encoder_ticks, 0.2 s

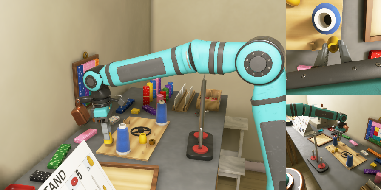R joints -8 11 95 -3 80 -21, 735 89 77, -10 -6 -99, -51 86 0, 26. Base. Camera 30 867 572, 54 -78 -31, -82 -57 0
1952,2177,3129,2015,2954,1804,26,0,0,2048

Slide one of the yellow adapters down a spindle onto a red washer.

1951,2159,3070,2012,3032,1764,19,0,0,2048
